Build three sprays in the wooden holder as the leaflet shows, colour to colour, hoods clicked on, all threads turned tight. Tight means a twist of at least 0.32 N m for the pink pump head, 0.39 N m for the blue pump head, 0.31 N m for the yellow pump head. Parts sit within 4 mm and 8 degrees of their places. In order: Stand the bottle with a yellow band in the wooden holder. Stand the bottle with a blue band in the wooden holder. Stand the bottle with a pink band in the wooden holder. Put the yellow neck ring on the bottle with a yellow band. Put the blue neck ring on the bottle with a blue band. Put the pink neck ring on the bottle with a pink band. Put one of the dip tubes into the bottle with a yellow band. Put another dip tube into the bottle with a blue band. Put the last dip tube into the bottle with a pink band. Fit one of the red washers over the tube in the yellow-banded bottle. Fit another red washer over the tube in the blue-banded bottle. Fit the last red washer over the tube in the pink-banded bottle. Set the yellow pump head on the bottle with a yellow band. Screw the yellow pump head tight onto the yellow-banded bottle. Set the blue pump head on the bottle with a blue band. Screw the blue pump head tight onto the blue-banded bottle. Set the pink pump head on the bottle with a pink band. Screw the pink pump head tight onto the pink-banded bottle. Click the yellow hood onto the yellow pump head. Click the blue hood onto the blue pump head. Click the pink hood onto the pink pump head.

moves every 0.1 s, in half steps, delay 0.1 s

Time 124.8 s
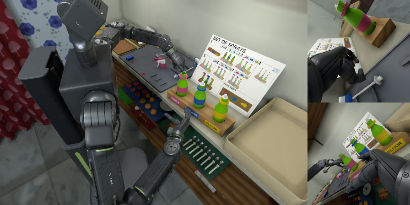C545 R520658390466500594594500534080t513490603i518589604m503590605r489590602l476588586e463661286 L532668484528594517440503580010t514477590i514444592m505464562r492466555l482467550e438615520

L474548530
L485534518
hold
hold
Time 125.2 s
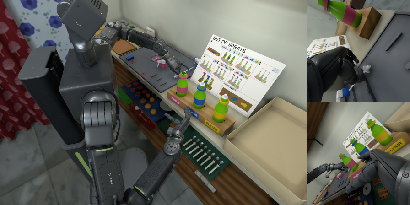C545 R520658390466500594594500534080t513490603i518589604m503590605r489590602l476588586e463661286 L529675488530593522441500581010t514477590i514444592m505464562r492466555l482467550e435615520

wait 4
L500498498
hold
hold
hold
L500514498
L499528496
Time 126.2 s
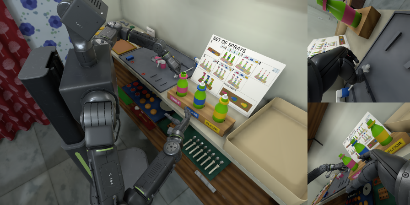C545 R520658390466500594594500534080t513490603i518589604m503590605r489590602l476588586e463661286 L529675488530593522441500581010t514477590i514444592m505464562r492466555l482467550e435615520

L499538496
L500536498
L498530498
L498520498
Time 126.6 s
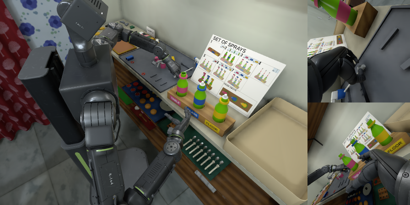C545 R520658390466500594594500534080t513490603i518589604m503590605r489590602l476588586e463661286 L529681488530593522441500581010t514477590i514444592m505464562r492466555l482467550e436618519

L498510498
hold
hold
hold
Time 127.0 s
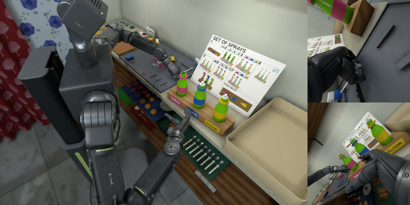C545 R520658390466500594594500534080t513490603i518589604m503590605r489590602l476588586e463661286 L529683488530593522441500581010t514477590i514444592m505464562r492466555l482467550e437618519

Lt500498500i500503500
Lt500496500i500505500
Lt500496500
Li500505500
Lt500498500i500505500
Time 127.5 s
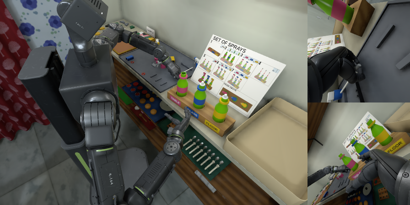C545 R520658390466500594594500534080t513490603i518589604m503590605r489590602l476588586e463661286 L529683488530593522441500581004t514473590i515449592m505464562r492466555l482467550e437618519

Li501505500
Lt500502500i500501499
Lt501499499i501503498m500500499r500500499l500500499
Lt501496498i501504497m500500497r500500497l500500498
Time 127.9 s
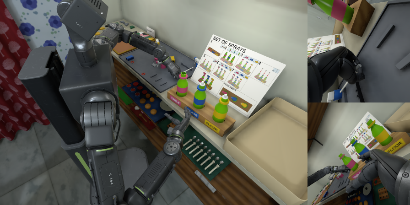C545 R520658390466500594594500534080t513490603i518589604m503590605r489590602l476588586e463661286 L529683488530593522441500581004t515474590i515451592m505464562r492466555l482467550e437618519

L498492498l501500498
L498486498t500495498i500505498m500500497l501500498
L498474498m500500497r500500498l501500498
L500464498r500500498l500500498
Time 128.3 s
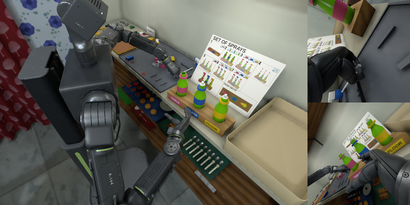C545 R520658390466500594594500534080t513490603i518589604m503590605r489590602l476588586e463661286 L529681488530593522441500581002t515473590i515453591m505463558r492466552l483467547e436617519

L500458500m500500497r500500498l500500498
L500460500t501495498i501504498r500500498l500500498
L498474500
Lm500500498r499499498l500500498
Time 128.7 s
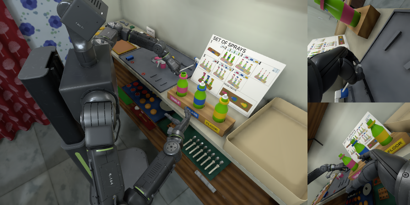C545 R520658390466500594594500534080t513490603i518589604m503590605r489590602l476588586e463661286 L529675488530593522441500581002t515473590i516452591m505463555r492466550l482467545e435616520

hold
hold
L500470498492498501500m500499499r500499499l500499499
L499442496480494503500
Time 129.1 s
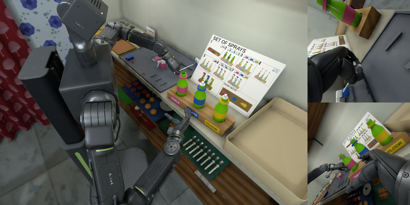C545 R520658390466500594594500534080t513490603i518589604m503590605r489590602l476588586e463661286 L529674488530593521441501580002t515473590i516452591m506463554r491465548l482467544e435615520

L500414488471492506500
L499402480463490510500
L502402473459488512500e502482502
L504410469458486514500e510486501
